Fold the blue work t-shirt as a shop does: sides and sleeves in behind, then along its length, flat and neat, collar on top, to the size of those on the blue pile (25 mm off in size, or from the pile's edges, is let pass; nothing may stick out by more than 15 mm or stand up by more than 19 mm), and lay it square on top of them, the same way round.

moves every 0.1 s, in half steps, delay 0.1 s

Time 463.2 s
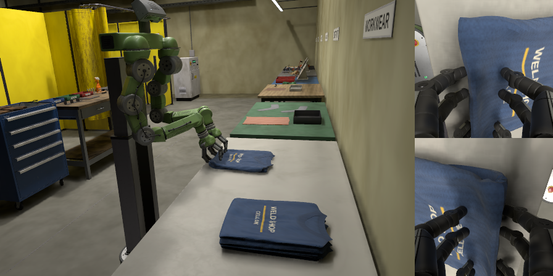C517 R504657666539592500411538524046t518469646i518531647m482531647r482469646e414606626 L512657697533592480589462476045t519531647i518469646m482469647r482531646e418603733

R490498502 L490496502
R490494502 L490494502
R488492503 L488492503
R488488503 L488488503
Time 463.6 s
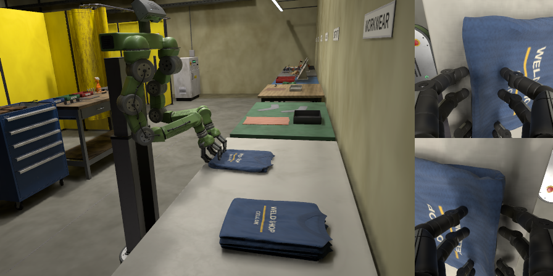C517 R502657667539592500411538524045t518470647i518531647m482530647r482470646e413606626 L510657697533592480589462476044t519530647i518470646m482470647r482530646e416602733

R488486503 L488486503
R490482502 L490482502
R492478502 L492478502
R496474501 L496474499
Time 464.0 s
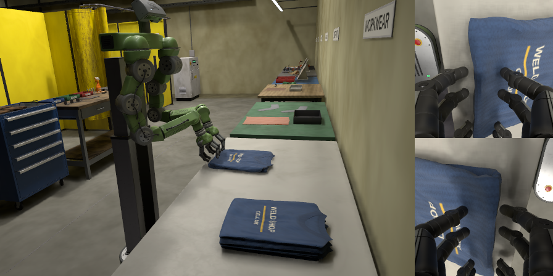C517 R500654668539592500411538524045t518470647i518531647m482530647r482470646e412605625 L508654698533592480589462476044t519530647i518470646m482470647r482530646e414601734

R500472498 L502472498
R502478498 L502478500
hold
hold
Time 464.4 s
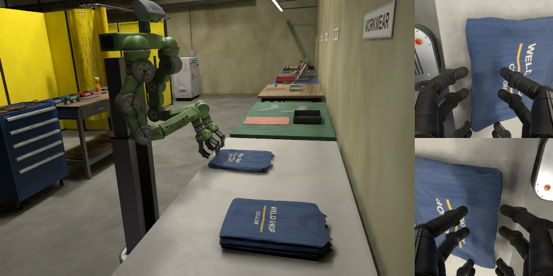C517 R500649667539592500411538524045t518470647i518531647m482530647r482470646e412605625 L508649698533592480589462476044t519530647i518470646m482470647r482530646e414601734

R500500500
Rt500498500i500501500m500501500r500499500 Lt500501500i500499500m500499500r500501500
R500498500500500502500t500493500i500506500m500507500r500493500 L500498500
Rt500488500i500512500m500512500r500488500 L502496502500498502500
R504494499498498502500t500484500i500516500m500517500r500484500 L506492507501496504500
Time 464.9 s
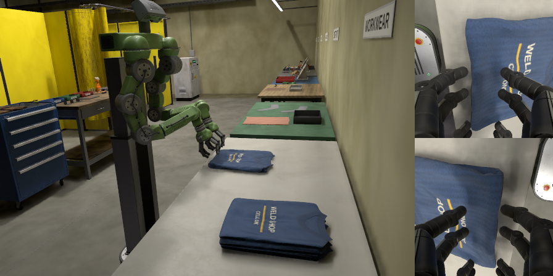C517 R500648667538592500410537524051t518466647i518533647m482533647r482467646e413605625 L508648698533592480590463476045t519531647i518469646m482469647r482531646e414601734

R504490499497496505500t500482500i500518500m500518500r500482500 L509490512501492506500
R506484499495494507500t500482500i500519500m500519500r500481500 L512484518501490506500
R508482498493490508500t500482500i500519500m500519500r500481500 L517480521502488508500
R512480497492488510500t500482500i500519500m500519500r500481500 L518478525504484509500
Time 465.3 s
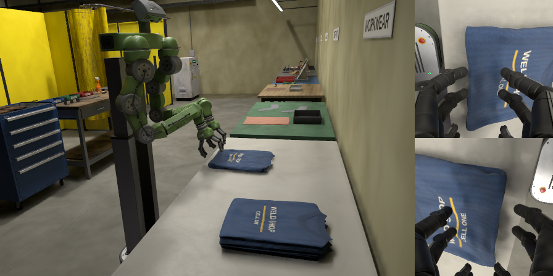C517 R501646667535594499408534520094t518444647i518554647m482555647r482445647e415604627 L510646701531594483592466481046t519531647i518469646m482469647r482531646e417601732

R514476497492488510500t500485500i500516500m500516500r500484500 L522476528505482511500
R514478497492488510500i500510499 L523478530503480512500
R512480499492486510500 L522478528503480512500
R514480499494484510500t501498500m500501500r500499500 L522480528502480510500
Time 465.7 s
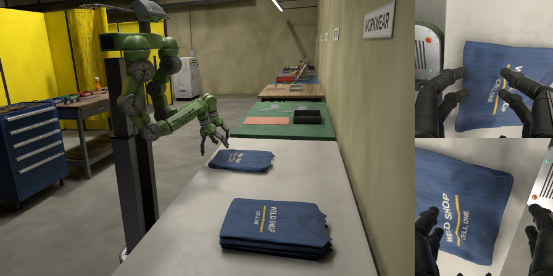C517 R504642667528596497405529509126t518427647i518573647m482574647r482427647e421602631 L515641707525596488596474494046t519531647i518469646m482469647r482531646e425602728

R514482497494484510500i500501500 L522480528502480510500
R514486497494484510500 L520484526502478510500
R514488499493482508500 L520486526502478508500
R514492497495480507500t500501500 L522488528504478507500
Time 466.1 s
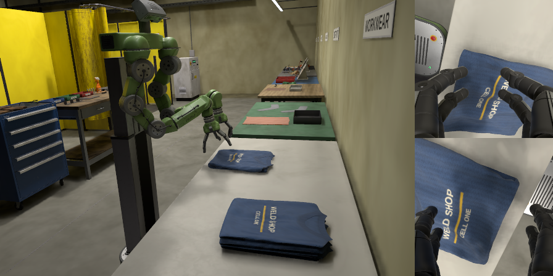C517 R507639666522597495402522496126t519425647i518574647m482574647r482426647e427600634 L520638713520598493598481508046t519531647i518469646m482469647r482531646e434602725

R516496499495480505500 L522490528504478507500
R516498499495480505500 L522492528502476508500
R516498499497478505500 L524494527502476508500
R518498498497478507500 L525494529501476506500
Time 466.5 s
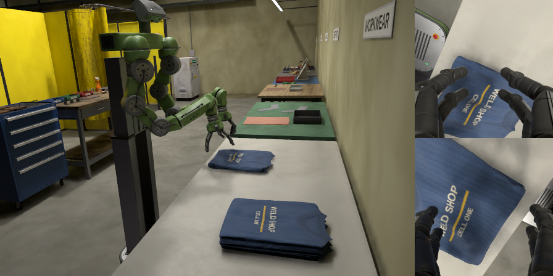C517 R511638666518598495403517481126t519426647i518574647m482574647r482426647e432598636 L525636719515599497596487524046t519531647i518469646m482469647r482531646e442601724

R518500500497476507500 L525494529501474506500
R521500502497474507500 L525494529499472506500
R521500502499472504500 L527494531499472506500
R521498502499470504500 L527494531499472506500
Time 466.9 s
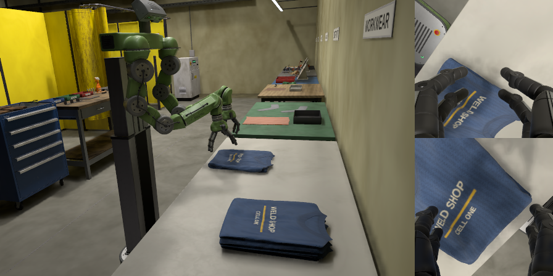C517 R515638666514599496408511463126t519426647i518574647m482574647r482426647e438596638 L530635725510599499590491543046t519531647i518469646m482469647r482531646e451600724

R521498504499470506500 L527494529499472506500
R523500503499470506500 L527494529501472506500
R523500503499468506500 L526496527501472506500
R524500505499468504500 L524496525499470504500
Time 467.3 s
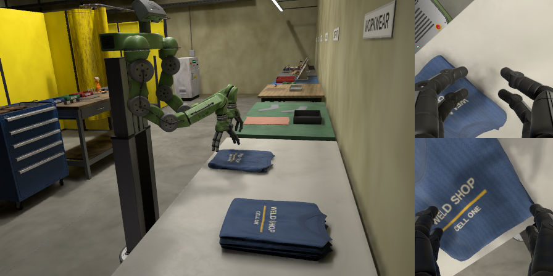C517 R520638667510600498418507443126t519426647i518574647m482574647r482426647e444593639 L537634732505600500580496560046t519531647i518469646m482469647r482531646e460598725

R524500505499468504500 L522496524499470504500
R522500505499468504500 L519496520499470504500
R522500505499468504500 L518496518501470504500
R522500505499468504500 L516496515500472502500e526490505
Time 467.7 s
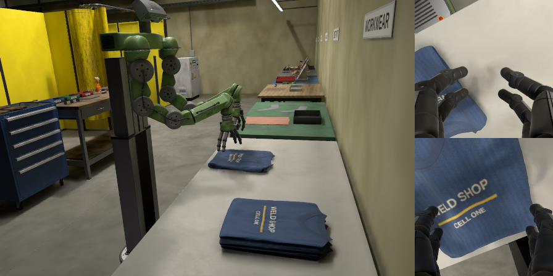C517 R525639668506600499433503425126t519426647i518574647m482574647r482426647e450590641 L541634737501600500565499576046t519531647i518469646m482469647r482531646e467596727

R520500506501468504500 L513498512500472502500e519492504
R518502506501468504500 L510498508500472500500e517496504
R518506506499468504500 L508498507500474500500e515500503
R518508508498470502500 L505498505500474500500e513498503
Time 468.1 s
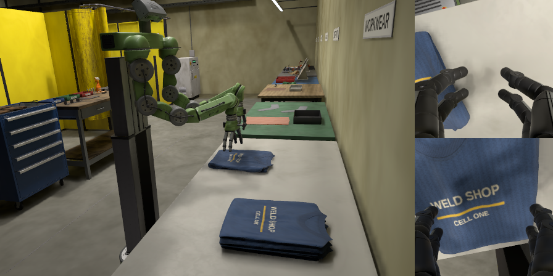C517 R530640670502600500453501412126t519426647i518574647m482574647r482426647e456587643 L545634739500600500547500588046t519531647i518469646m482469647r482531646e472595728

R519512510500470502500 L507498503500474500500
R517516513502468502500 L507496503500472500500
R517518513502468502500 L505496503500472500500e511496502
R517520511500470500500 L502498502500474500500
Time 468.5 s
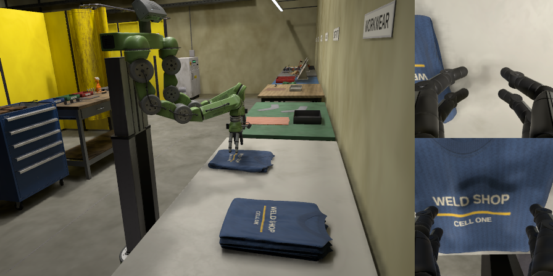C517 R534643672500600500475500403126t519426647i518574647m482574647r482426647e461585645 L546634741499600500529500596046t519531647i518469646m482469647r482531646e474594729

R515518511500472500500 L502498502502478498500
R510516510502476500500 L500498500502482498500
R508512508502480500500 L500498498500484500500
R507508505502486500500 L498498498500488500500
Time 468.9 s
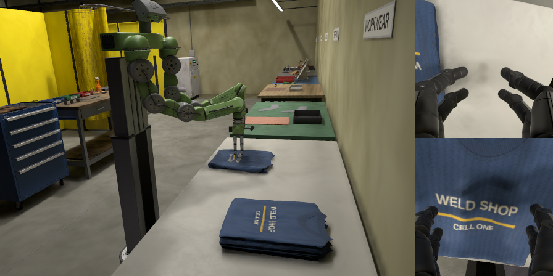C517 R538647675499600500494500400126t519426647i518574647m482574647r482426647e466583647 L547634741500600500514500599046t519531647i518469646m482469647r482531646e475595729

R503506503500490500500 L498498498500492500500
hold
hold
hold
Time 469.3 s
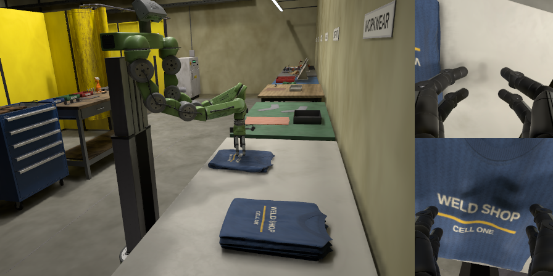C517 R539648676499600500500500400126t519426647i518574647m482574647r482426647e467582648 L547634741499600500509500600046t519531647i518469646m482469647r482531646e475595729

hold
hold
R497498497 L496496499
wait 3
R498502498
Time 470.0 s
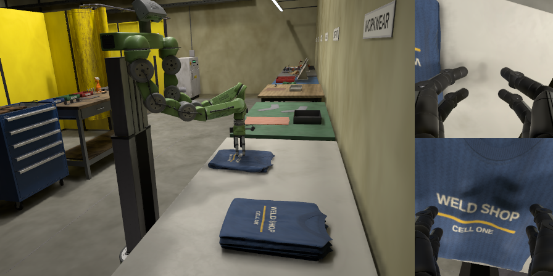C517 R539648675499600500500500400126t519426647i518574647m482574647r482426647e467583648 L547634741500600500509500600046t519531647i518469646m482469647r482531646e475595729

R498506498
R498514498
R496520499502500498500
R496526501
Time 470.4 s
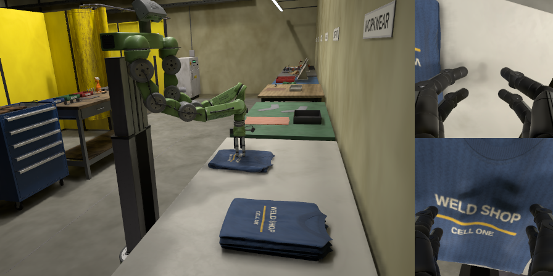C517 R539650675499600500500500400126t519426647i518574647m482574647r482426647e467583648 L547634741500600500509500600046t519531647i518469646m482469647r482531646e475595729

R498528500
R500526498
R498522498
R498516500
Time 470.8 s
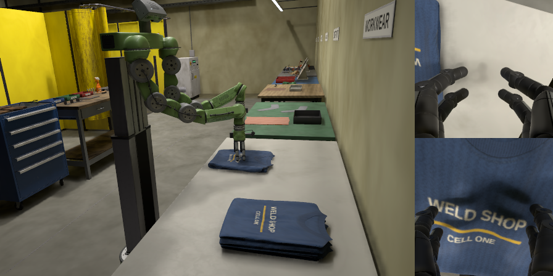C517 R539656676500600501500501400126t519426647i518574647m482574647r482426647e467585648 L547634741500600500509500600046t519531647i518469646m482469647r482531646e475595729

R498510500
R498504498 L498498498
hold
hold
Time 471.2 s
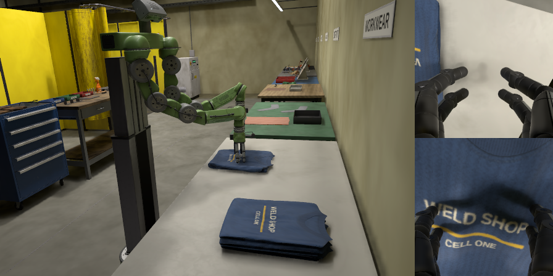C517 R539658676500600501500501400126t519426647i518574647m482574647r482426647e467585648 L547634741500600500509500600046t519531647i518469646m482469647r482531646e475595729

hold
R498500498
hold
R498500498
R498500498
R498502498
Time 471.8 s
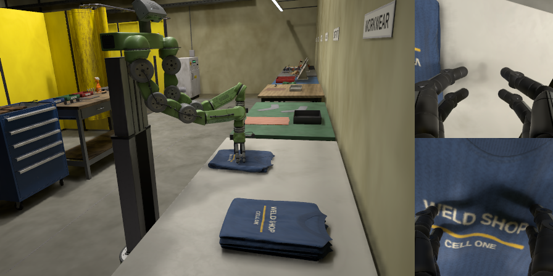C517 R539659676500600501500501400126t519426647i518574647m482574647r482426647e467585648 L547634741500600500509500600046t519531647i518469646m482469647r482531646e475595729

hold
R498500498500502500500
R498500498500504500500
R498500498500508500500
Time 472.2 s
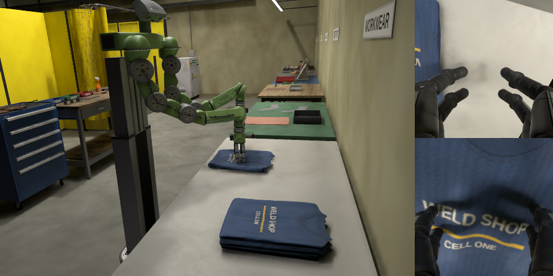C517 R539659676500600501499501400126t519426647i518574647m482574647r482426647e467585648 L547634741500600500509500600046t519531647i518469646m482469647r482531646e475595729

R500500498500514500500
R500500498500520498500
R502500498500526498500
R502500498500532500500
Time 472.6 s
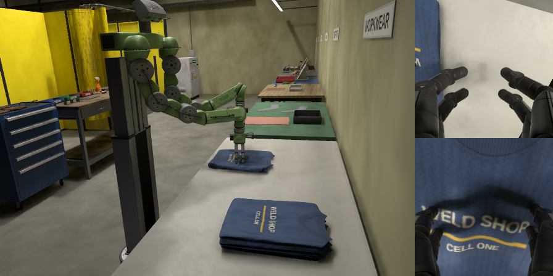C517 R539659676500600500490500401126t519426647i518574647m482574647r482426647e467585648 L547634741500600500509500600046t519531647i518469646m482469647r482531646e475595729

R502500498502536500500
R499504496500538500500
R501502496500538500500m500500499
R502500498500538500500
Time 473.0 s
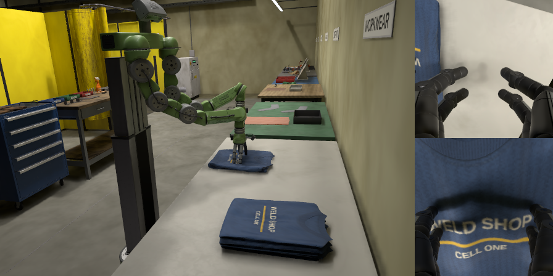C517 R540660675500600500465500406126t519426647i518574647m482574647r482426647e468586648 L547634741500600500509500600046t519531647i518469646m482469647r482531646e475595729

R502502498500538500500
R502502498500538500500
R502502498502538500500
R502502498502538500500
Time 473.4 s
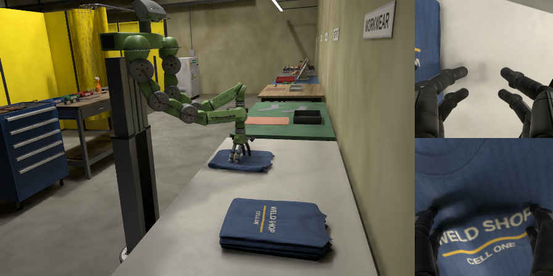C517 R541660675500600500441500420126t519426647i518574647m482574646r482426647e469586648 L547634741500600500509500600046t519531647i518469646m482469647r482531646e475595729

R501502496500538500500m500499501
R501502496500538500500
R501502496500538500500
R502502498500538500500t499500500
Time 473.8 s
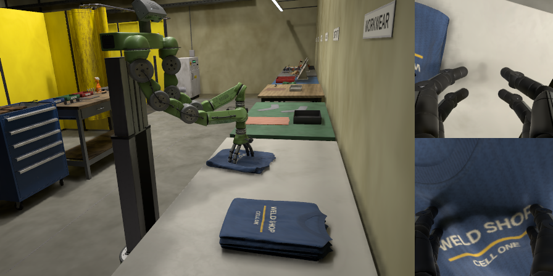C517 R542661675500600500421500439126t519426647i518574647m482575646r482426647e470586648 L547634741500600500509500600046t519531647i518469646m482469647r482531646e475595729

R502502498500538500500
R502502498500538500500i500499500
R501502496502538500500m500498501
R501502496502540500500
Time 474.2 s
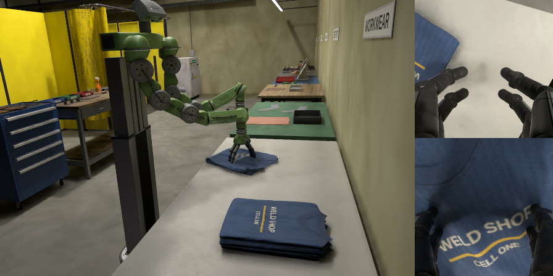C517 R543661674500600500407500463126t518426647i518574647m482575646r482426647e471585648 L547634741500600500509500600046t519531647i518469646m482469647r482531646e475595729

R501504496500540500500t501500500
R501504496500538500500
R501502496500538500500t501500499r500499500
R501502496500538500500
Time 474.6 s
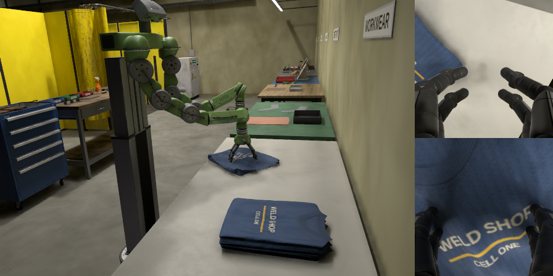C517 R544661674500600500401500490126t518426647i518574646m482574647r482426647e471585648 L547634741500600500509500600046t519531647i518469646m482469647r482531646e475595729

R501504496500538500500
R501504496500538500500t501500500
R501504496500540500500r500501500
R499504496500540500500t501501501
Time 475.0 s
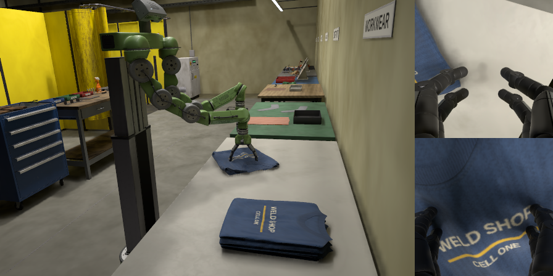C517 R544661674500600500402500517126t518425646i518574646m482574647r482425647e472585648 L547634741500600500509500600046t519531647i518469646m482469647r482531646e475595729

R499502496500538500500
R501504496500538500500
R501504496502540500500t500501501
R501504496502540500500
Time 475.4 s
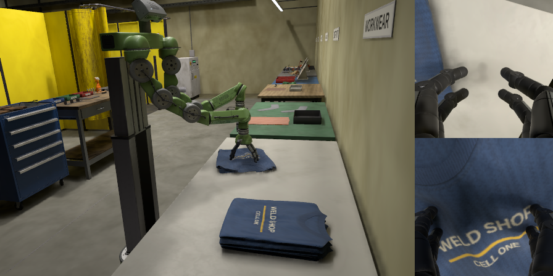C517 R545661673500600500410500544126t519426646i518574646m482574647r482426646e473585648 L547634741500600500509500600046t519531647i518469646m482469647r482531646e475595729

R499504496500538500500m500498500
R500504498500538500500
R500504498500538500500
R499504496500538500500i500500501
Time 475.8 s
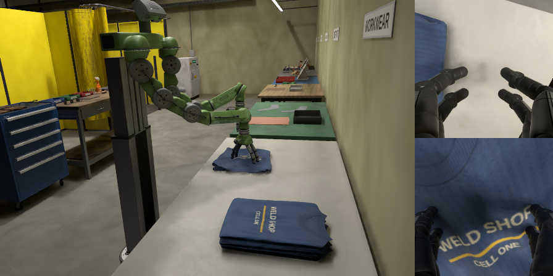C517 R546661673501600501426500567126t518426647i518574646m482573647r482426646e474585648 L547634741500600500509500600046t519531647i518469646m482469647r482531646e475595729

R499504496500536502500
R499502496500530502500
R499504496500524500500m500499501
R497504497500518500500i500499500
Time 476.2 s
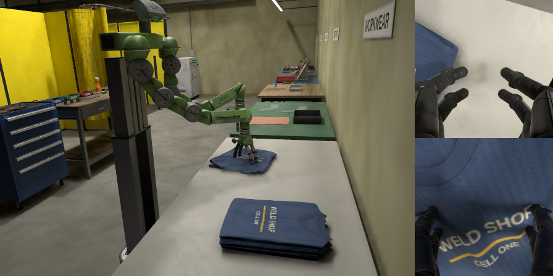C517 R547661673500600500445500583126t518426647i518575647m482573646r482426646e475584648 L547634741500600500509500600046t519531647i518469646m482469647r482531646e475595729

R495504497500512500500m500500501
Ri500498500
R496504499500502500500
hold
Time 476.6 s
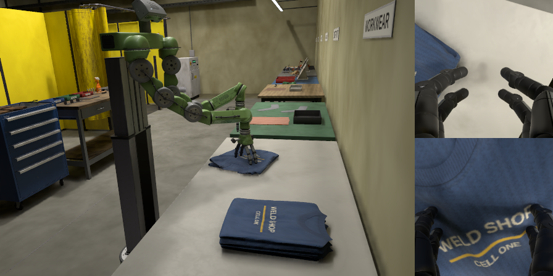C517 R547661672500600500453500588126t518426647i518574647m482574647r482426646e475584648 L547634741500600500509500600046t519531647i518469646m482469647r482531646e475595729

Rm500499500
hold
Rt500502500r500501501
R495504497502502500500
R495506497502504500500
R496506499500508500500r500501500
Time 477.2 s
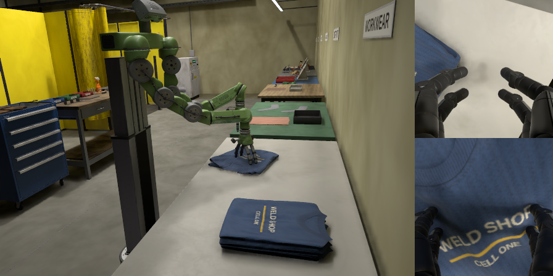C517 R547661672501600501454500589126t518426646i518574646m482574647r482426647e475584648 L547634741500600500509500600046t519531647i518469646m482469647r482531646e475595729

R498504498500512502500
R497504497500520502500t501501501
R499504496500526500500
R499504496500530500500i500500501
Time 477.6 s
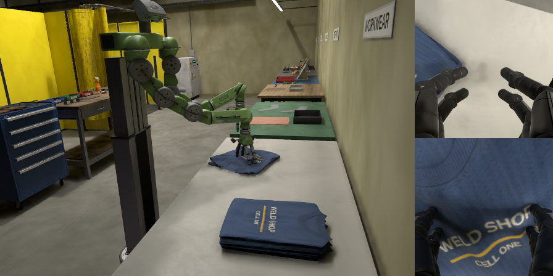C517 R548661672500600500464500593126t518426646i518574647m482574647r482427647e475584648 L547634741500600500509500600046t519531647i518469646m482469647r482531646e475595729

R499504496500532500500
R499504496500534500500
R500504498502534502500r500499500
R500504498502536502500
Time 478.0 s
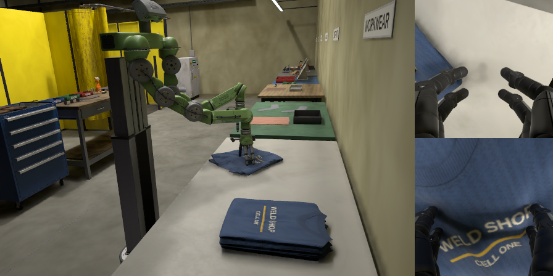C517 R548661672501600500486500599126t519426647i518574647m482574647r482427647e476583648 L547634741500600500509500600046t519531647i518469646m482469647r482531646e475595729

R499504496500536500500i500499500
R499504496500536500500
R499504496500534500500t500501500m500499500
R499504496500534500500
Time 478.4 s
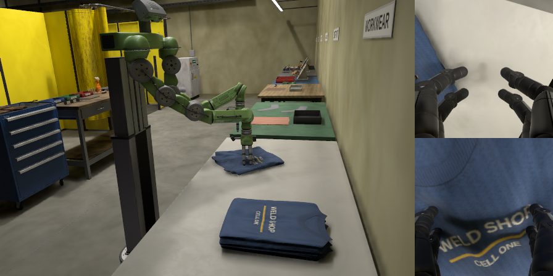C517 R549661672500600500512500599126t519426647i518574647m482574647r482426647e477583648 L547634741500600500509500600046t519531647i518469646m482469647r482531646e475595729

R499504496500536500500
R501504496502534500500i500499499
R501504496502532500500r500501500
R499504496500528500500
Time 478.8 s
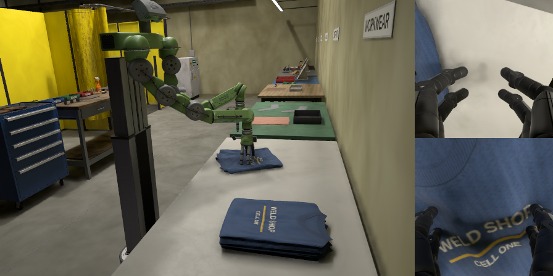C517 R550661672501600501535499594126t518426646i518573647m482574646r482426647e478582648 L547634741500600500509500600046t519531647i518469646m482469647r482531646e475595729

R497502497500522502500i500501500
R498502498500516500500
R498504498502512500500
hold
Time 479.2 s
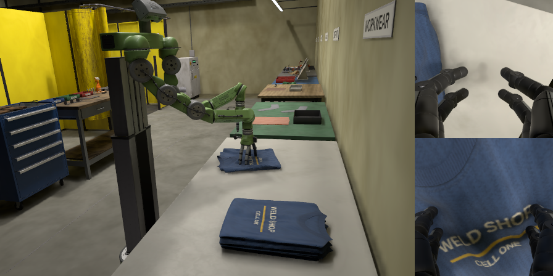C517 R551661672500600500549500587126t518426646i518574646m482574646r482426646e479581648 L547634741500600500509500600046t519531647i518469646m482469647r482531646e475595729

R495504497
R495504497500500500500
Rt501501501
hold
Rm500500501
hold
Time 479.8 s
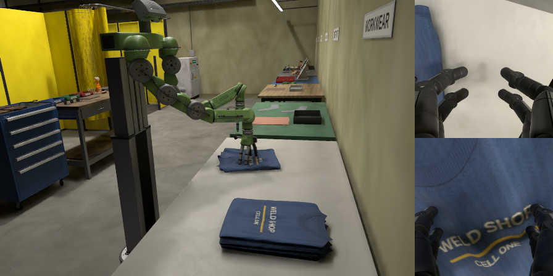C517 R551661671500600500550500587126t519426647i518574646m482574646r482426646e479581648 L547634741500600500509500600046t519531647i518469646m482469647r482531646e475595729

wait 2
Ri500500501
hold
Rt500501500
Rm500500499
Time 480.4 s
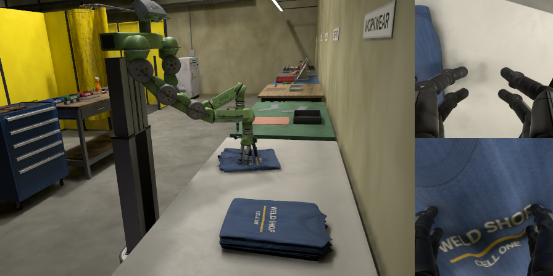C517 R551661671500600500550500587126t519426647i518574647m482574647r482426646e479581648 L547634741500600500509500600046t519531647i518469646m482469647r482531646e475595729

hold
Rt500505500i500495499m500495499r500505500 Lt500498500i500502500m500503500r500498500
R493500497t500511500i500489499m500489500r500511500 Lt500494499i500508499m500508499r500492499
R493494497t500512500i500489499m500487500r500512500 Lt500498500i500502500m500502500r500498500
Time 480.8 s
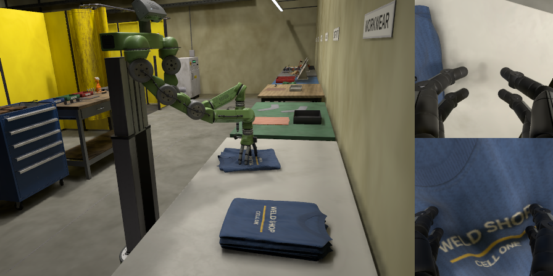C517 R551661671500600500550499587126t518428646i518572647m482572646r482428646e479581648 L547634741500600500509500600044t519530647i518470646m482470647r482530646e475595729

R495484495t500511500i500488500m500487500r500513500 Lt500501500i500499500m500499500r500501500
R496474493t500508500i500487500m500488500r500513500
R494466491500498500500t500506500i500487500m500487500r500513500
R494456489t500505500i500488500m500487500r500513500 L497498497
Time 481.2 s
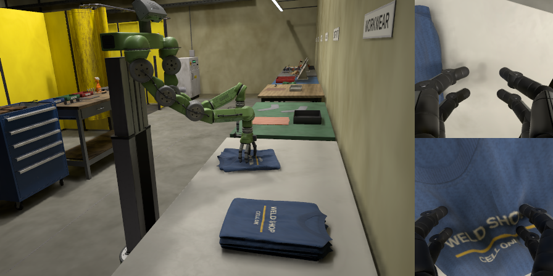C517 R550658670500600501550499587099t518441647i518556646m482556646r482444646e477583647 L547634741499600500509500600043t519530646i518471646m482471646r482529646e475595729

R493452485500498500500t500506500i500488500m500487500r500513500 L496498493
R492452481500496500500t500507500i500487500m500487500r500513500 L495498489
R491456479t500508500i500488500m500488500r500512500 L496498480
R488462474498496500500t500509500i500488500m500488500r500512500 L494498473
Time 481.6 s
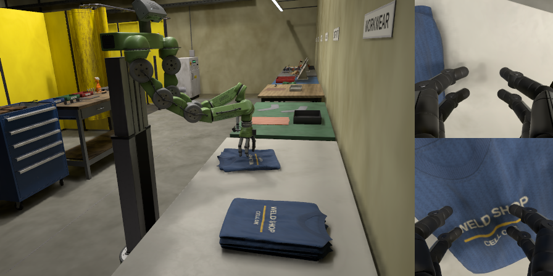C517 R549648667501600501548499588077t518449647i518542646m482541646r482459646e475584646 L547634739500600500509500600043t519530646i518470646m482471646r482530646e474595729

R484468467498496500500t500510500i500488500m500488500r500512500 L494498464
R483474459500494502500t500510500i500490500m500495500r500505500e494506491 L493498459500498498500e491494488
R479478449500492502500t500511500i500495500m500495500r500505500 L492498453
R474478438500492500500t500512500i500497500m500497500r500503500 L490498447
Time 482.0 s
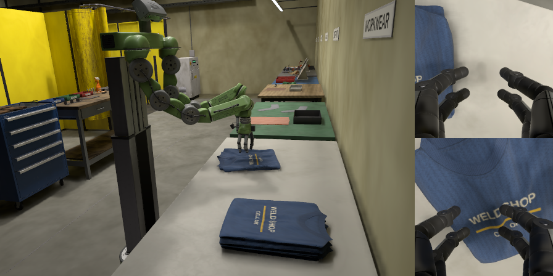C517 R547642660500600500545500589053t518461647i518529647m482530646r482470646e472586642 L546634732500600500508500600043t519530646i518470646m482470646r482530646e473595727

R468480429500492500500t500503499i500495499m500495499r500505499 L489500441500498500500
R466480421500490500500t500512497i500480494m500480494r500520494 L487500439
R463482414498490500500t500503500i500499500m500499500r500501500 L482500438
R459484409498490500500t500506499i500495499m500494499r500506499 L480500437
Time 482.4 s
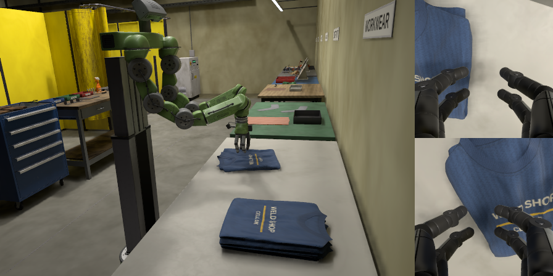C517 R540638645501600501539499592030t518472645i518518644m482519644r482481644e465590636 L544634720500600500507500600043t519530646i518470646m482470646r482530646e471595723

R459486405498488502500t500499502i500510503m500510503r500490503 L480500435
R456490403498488502500 L481500432
R457492405498488500500t500499501 L481500431500498500500
R459496407498488500500 L481502431
